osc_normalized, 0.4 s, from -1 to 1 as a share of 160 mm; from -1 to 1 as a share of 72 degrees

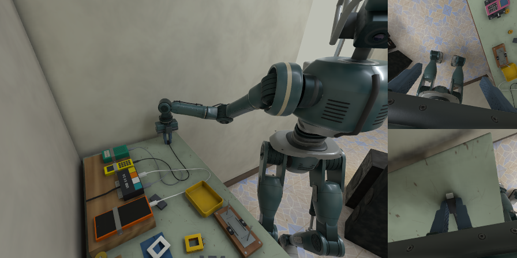R -79 -677 792, -1 0 -100, -53 85 0, 15. L 353 -4 1186, 0 0 -100, 0 -100 0, 110. Base. Camera 686 -413 1343, -85 -13 -51, -16 99 0

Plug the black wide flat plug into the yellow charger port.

[0.045, -0.002, 0.205, 0.001, 0.001, 0.041, 0.99, 0.000, 0.000, 0.000, 0.000, 0.000, 0.000, -1.00, 0.000, 0.000, 0.000]
